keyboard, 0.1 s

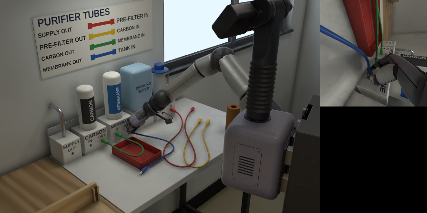R -127 728 1333, -39 81 43, -74 0 -67, 3, tips 14 29 104, 15 50 105, 5 38 53, -9 37 46. Base. Camera 767, 0 42 91, 100 1 0

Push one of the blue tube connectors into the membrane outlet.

> x3
